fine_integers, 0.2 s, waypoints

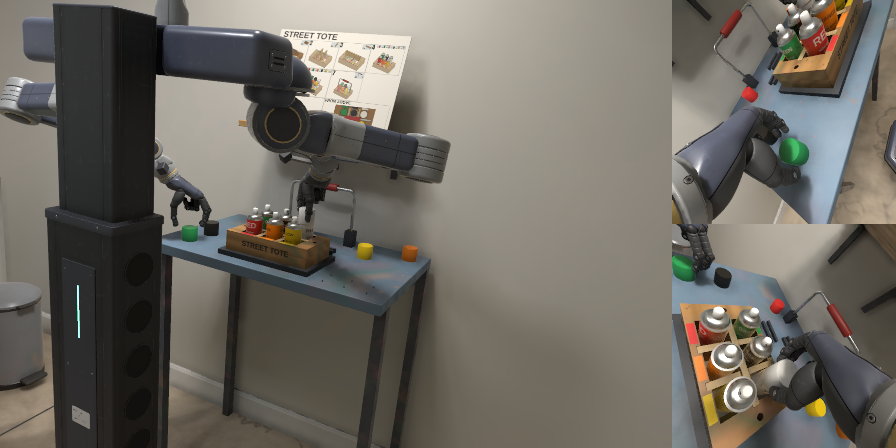R 473 -78 131, 2 2 -100, 76 65 2, 37, tips 15 18 124, 24 68 124, 6 71 124, -10 43 56, -22 42 51. L 389 254 56, 0 0 -100, -77 64 0, 59, tips 15 -10 124, 24 -83 126, 6 -84 125, -10 -40 66, -22 -39 60. Base. Camera -727 -706 460, 88 39 -25, 43 -90 11
47275,-7845,13105,13043,28469,342,3691,1547,1762,12427,2411,6841,12412,628,7065,12398,-1016,4304,5582,-2193,4174,5096,38910,25438,5552,13385,-28418,43,5859,1487,-999,12427,2400,-8321,12556,637,-8394,12548,-982,-4023,6620,-2153,-3911,5951,0,0,0

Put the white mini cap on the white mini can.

47343,-8169,12499,13119,28507,154,4022,1549,1652,12425,2411,7141,12412,628,7265,12398,-1026,4317,5545,-2154,4175,5104,39575,25350,3838,13390,-28405,36,4919,1481,-1417,12424,2401,-7886,12555,637,-7960,12545,-984,-4027,6635,-2097,-3950,5904,11,0,-1
